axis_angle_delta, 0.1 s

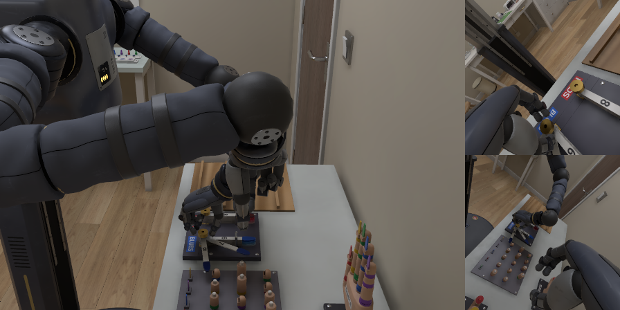R 433 -401 333, 0 0 -100, 0 100 0, 30, tips 15 25 124, 24 69 126, 6 70 126, -10 40 66, -22 39 59. L 329 -55 49, 0 -1 -100, 95 -31 0, 28, tips 15 -25 124, 24 -68 125, 6 -68 125, -10 -40 66, -22 -39 59. Camera 449 -951 699, -5 89 -45, 100 6 0

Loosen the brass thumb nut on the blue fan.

right position: 0.0 0.0 0.0; thumb: 0.0 0.0 0.0; index: 0.0 0.0 0.0; middle: 0.0 0.0 0.0; ring: 0.0 0.0 0.0; little: 0.0 0.0 0.0
left position: 0.0 0.0 -0.1; rotation: 0.00 -0.01 -1.00 27.5; gripper: 2.8; thumb: 0.0 0.0 0.0; index: 0.0 0.0 0.0; middle: 0.0 0.1 0.0; ring: 0.0 0.0 -0.1; little: 0.0 0.0 0.0
